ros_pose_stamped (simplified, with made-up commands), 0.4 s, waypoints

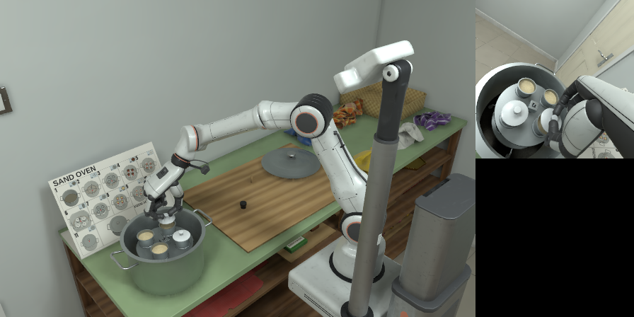R 573 378 179, 1 0 -100, 19 98 0, 2, tips 25 49 154, 26 81 156, 9 64 89, -14 61 79, -31 59 72. Base. Camera -504 925 1110, 67 -54 -51, -64 -77 -2
pose: {position: {x: 0.5731, y: 0.3784, z: 0.1786}, orientation: {x: 0.095, y: 0.995, z: 0.000, w: 0.004}}
gripper: {position: 0.0024}
thumb: {thumb_x: 0.0246, thumb_y: 0.0486, thumb_z: 0.1544}
index: {index_x: 0.0258, index_y: 0.0808, index_z: 0.1560}
middle: {middle_x: 0.0094, middle_y: 0.0638, middle_z: 0.0893}
ring: {ring_x: -0.0144, ring_y: 0.0608, ring_z: 0.0794}
little: {little_x: -0.0311, little_y: 0.0590, little_z: 0.0723}
base: {forward: 0.0000, left: 0.0000, turn_left: 0.000}

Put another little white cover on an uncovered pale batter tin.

pose: {position: {x: 0.5744, y: 0.3781, z: 0.1544}, orientation: {x: 0.095, y: 0.995, z: 0.007, w: 0.001}}
gripper: {position: 0.0000}
thumb: {thumb_x: 0.0258, thumb_y: 0.0536, thumb_z: 0.1524}
index: {index_x: 0.0268, index_y: 0.0772, index_z: 0.1546}
middle: {middle_x: 0.0094, middle_y: 0.0639, middle_z: 0.0893}
ring: {ring_x: -0.0149, ring_y: 0.0607, ring_z: 0.0794}
little: {little_x: -0.0304, little_y: 0.0590, little_z: 0.0725}
base: {forward: -0.0002, left: 0.0000, turn_left: 0.000}
